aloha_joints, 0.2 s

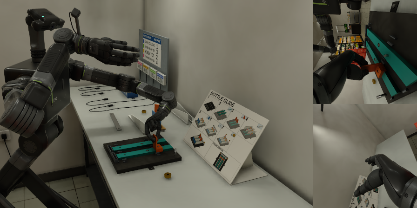R joints 96 58 -44 126 -134 91 -36, 468 -246 547, 83 54 -11, 54 -84 -8, 96, tips 15 -12 123, 21 106 124, 4 106 125, -13 107 122, -28 104 102. L joints 74 19 -78 54 134 -77 -149, 531 -11 85, 27 -70 -66, 91 40 -6, 0, tips 14 -41 124, 24 -56 125, 7 -55 125, -10 -43 56, -22 -42 51. Torso joints 315. Base. Camera 688 -1245 721, -12 93 -35, 99 13 2
[1.284, 0.335, -1.367, 0.940, 2.346, -1.352, -2.599, 0.00, 0.014, -0.041, 0.124, 0.024, -0.056, 0.125, 0.007, -0.055, 0.125, -0.010, -0.043, 0.056, -0.022, -0.042, 0.051, 1.678, 1.018, -0.770, 2.208, -2.339, 1.594, -0.632, 1.00, 0.015, -0.012, 0.123, 0.021, 0.106, 0.124, 0.004, 0.106, 0.125, -0.013, 0.107, 0.122, -0.028, 0.104, 0.102, 0.315, 0.000, 0.000, 0.000]

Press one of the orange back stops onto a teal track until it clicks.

[1.288, 0.340, -1.368, 0.960, 2.333, -1.344, -2.578, 0.00, 0.013, -0.041, 0.124, 0.023, -0.058, 0.125, 0.006, -0.057, 0.125, -0.010, -0.043, 0.056, -0.022, -0.042, 0.051, 1.680, 1.018, -0.769, 2.206, -2.338, 1.594, -0.633, 1.00, 0.015, -0.012, 0.123, 0.021, 0.106, 0.124, 0.004, 0.106, 0.125, -0.013, 0.107, 0.122, -0.028, 0.104, 0.102, 0.315, 0.000, 0.000, 0.000]
